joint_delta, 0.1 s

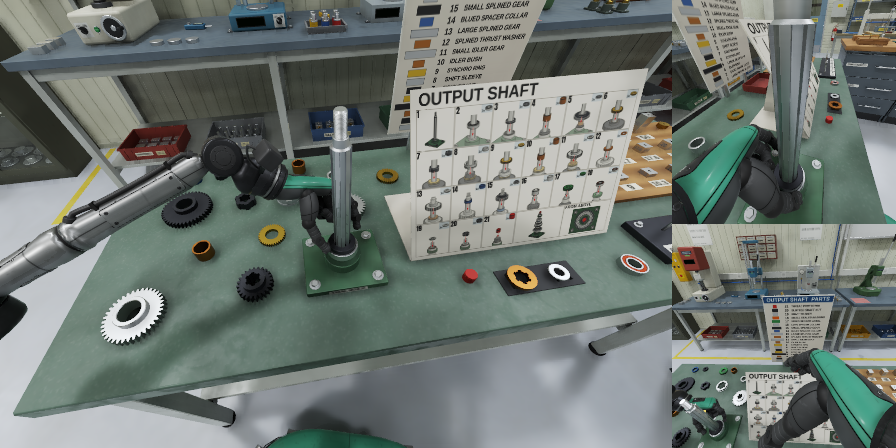R joints 124 69 -61 93 -71 86 -132, 502 -258 461, 0 61 -79, 100 0 0, 96, tips 15 -12 123, 21 106 124, 4 106 125, -13 107 122, -28 104 102. L joints 63 51 -53 111 92 -59 17, 474 42 83, -37 -43 -82, -76 65 1, 39, tips 15 -10 124, 15 -85 125, 6 -44 73, -10 -41 63, -22 -39 57. Torso joints 155. Base. Camera 192 10 431, 66 9 -75, 11 -99 -3

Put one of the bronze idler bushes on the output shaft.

R500500500500500500500500t500500500 L503504510483519490479501t500501500i500500500m500500501r500500502l500500501 B500500500
